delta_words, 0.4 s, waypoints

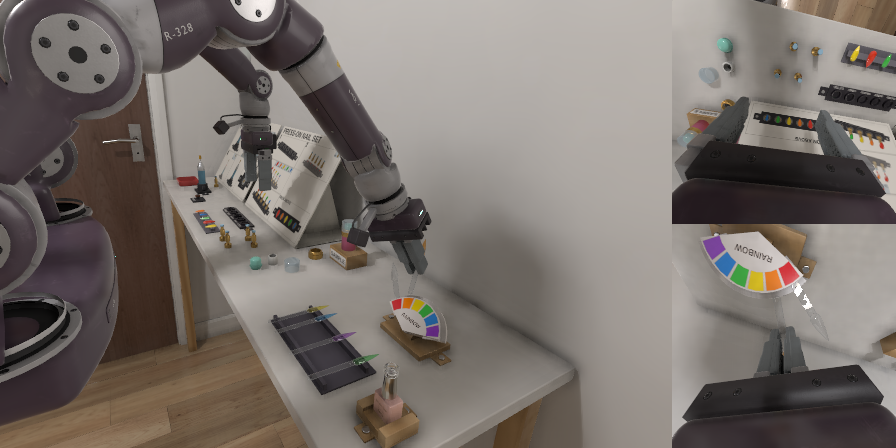R 152 283 602, 46 88 14, -76 31 58, 9. L -186 215 910, 0 100 0, -50 0 87, 94. Base. Camera 1231, 1 33 94, 100 -4 0

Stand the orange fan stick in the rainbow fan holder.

R right 1 down 8 near 2 tipaway 0 close 1 L right 0 tipaway 0 B500500500
